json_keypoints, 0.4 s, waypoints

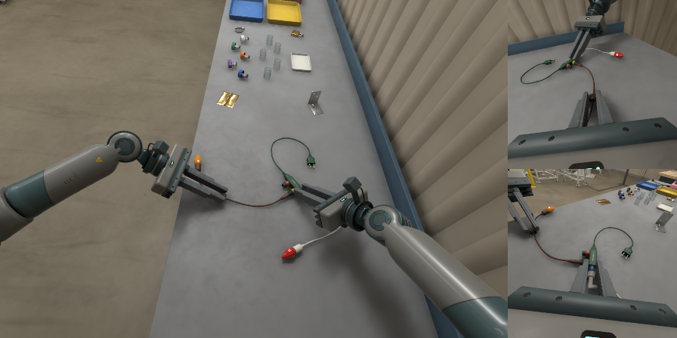R 728 -442 24, 65 46 -60, 58 -82 0, 19. L 699 -219 22, -12 -86 -50, -99 14 0, 17. Camera 342 -268 626, 60 -5 -80, 3 -100 8
{"right": {"points": [649.7, -497.8, 95.5, 716.9, -426.4, 23.6, 739.3, -457.9, 23.7]}, "left": {"points": [714.0, -116.0, 81.8, 681.0, -216.2, 21.8, 717.8, -221.5, 21.8]}}

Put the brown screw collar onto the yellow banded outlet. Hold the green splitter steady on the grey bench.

{"right": {"points": [649.5, -497.7, 95.5, 722.4, -434.1, 23.8, 734.0, -450.4, 23.9]}, "left": {"points": [716.7, -136.7, 83.0, 680.4, -235.3, 23.0, 711.0, -241.6, 23.0]}}
